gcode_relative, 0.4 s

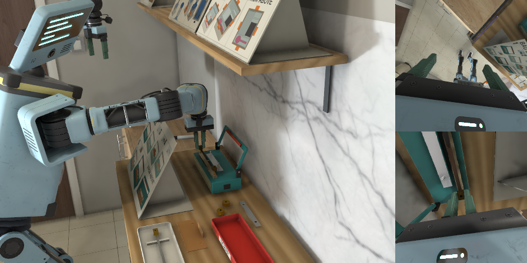R 621 -243 99, 0 0 -100, -89 45 0, 15. L 451 192 455, 0 0 -100, 0 -100 0, 110. Base. Camera -401 -1426 799, 60 70 -38, 74 -67 -5

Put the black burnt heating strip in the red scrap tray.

T1 G91 G1 X-34.3 Y-56.9 Z16.4 A0.0 B0.0 C0.0 S0.0
